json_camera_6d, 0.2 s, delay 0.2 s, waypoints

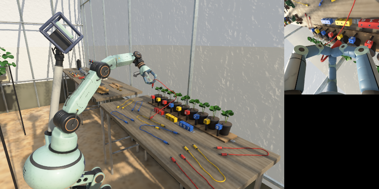R 81 -88 1278, 52 82 -25, 30 10 95, 0, tips 0 -8 134, 5 4 131, -8 7 134. Base. Camera 561, -1 -95 -30
{"arm": {"position": [0.081, -0.088, 1.278], "rotation": [-0.798, 0.570, 0.192, 0.301, 0.101, 0.948], "gripper": 0.000, "thumb": [0.000, -0.008, 0.134], "index": [0.005, 0.004, 0.131], "middle": [-0.008, 0.007, 0.134]}, "base": [0.000, 0.000, 0.000]}

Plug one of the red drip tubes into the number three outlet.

{"arm": {"position": [0.093, -0.005, 1.343], "rotation": [-0.779, 0.609, 0.151, 0.283, 0.125, 0.951], "gripper": 0.008, "thumb": [0.000, 0.009, 0.120], "index": [-0.012, -0.007, 0.115], "middle": [0.013, -0.008, 0.112]}, "base": [0.000, 0.000, 0.000]}
